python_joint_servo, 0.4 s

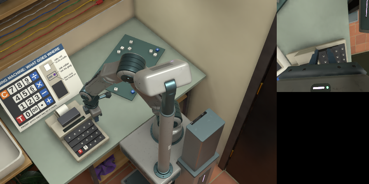R joints -57 18 -22 130 14 33 -55, 352 225 104, 0 1 -100, -98 19 0, 29. Torso joints 540. Base. Camera -530 623 1674, 45 -35 -82, -65 -76 -3
arm.servo_j([-0.999, 0.320, -0.392, 2.277, 0.239, 0.576, -0.958])
arm.gripper.move(0.029)
torso.move(0.540)
base.move(0.000, 0.000, 0.000)

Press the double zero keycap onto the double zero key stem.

arm.servo_j([-0.765, 0.379, -0.502, 2.255, 0.340, 0.571, -1.048])
base.move(0.000, 0.000, 0.001)
